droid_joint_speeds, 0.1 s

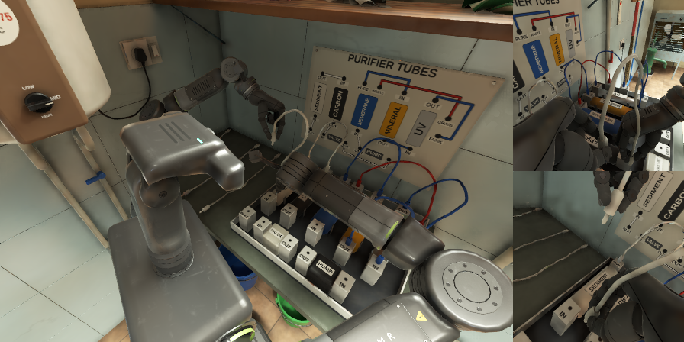R joints 117 17 -85 114 -102 64 -102, 372 125 1073, -8 26 -96, 84 54 8, 5, tips 16 39 124, 24 62 125, 6 56 125, -10 43 56, -22 42 51. L joints 133 66 -93 98 136 -74 20, 404 208 1208, -29 -50 -82, -85 53 -3, 1, tips 18 -36 124, 16 -59 126, 7 -45 62, -10 -43 56, -22 -42 51. Torso joints 238. Base. Camera 28 -249 1569, 43 63 -65, 82 -57 0

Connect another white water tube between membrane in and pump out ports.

[-0.07, 0.55, 0.15, 0.33, 0.26, -0.07, -0.63, 1.00, 0.000, 0.000, 0.000, 0.000, 0.000, 0.000, 0.000, 0.000, 0.000, 0.000, 0.000, 0.000, 0.000, 0.000, 0.000, -0.33, -0.36, 0.02, 0.21, -0.14, 0.52, 0.02, 1.00, 0.000, 0.000, 0.000, 0.000, 0.000, 0.000, 0.000, 0.000, 0.000, 0.000, 0.000, 0.000, 0.000, 0.000, 0.000, 0.000, 0.000, 0.000, 0.00]
